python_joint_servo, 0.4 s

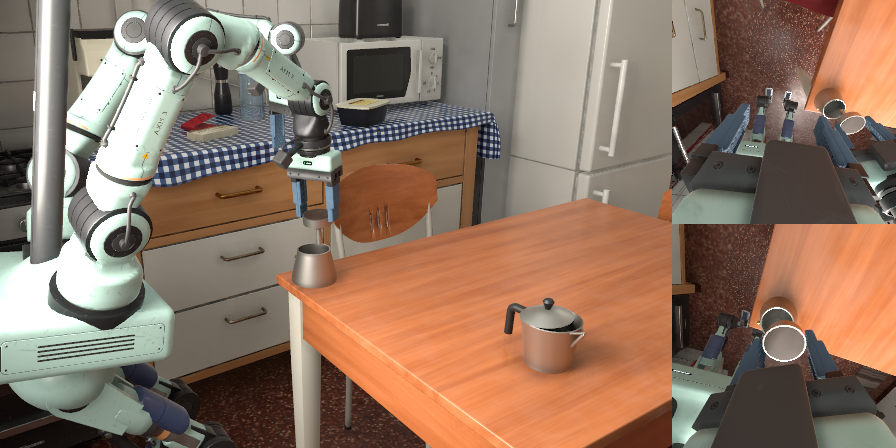R joints -7 5 4 112 -25 55 -8, 319 -178 903, 8 4 -100, 49 -87 1, 59. L joints -35 26 1 75 -22 83 38, 363 -3 996, 0 0 -100, 0 -100 0, 94. Torso joints 242. Camera -313 -1179 1291, 53 78 -33, 83 -56 0
right.servo_j([-0.119, 0.081, 0.076, 1.948, -0.433, 0.959, -0.147])
right.gripper.move(0.059)
left.servo_j([-0.619, 0.462, 0.014, 1.303, -0.391, 1.454, 0.664])
left.gripper.move(0.094)
torso.move(0.242)

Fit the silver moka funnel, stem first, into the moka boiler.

right.servo_j([-0.139, 0.094, 0.090, 1.951, -0.442, 0.955, -0.110])
right.gripper.move(0.049)
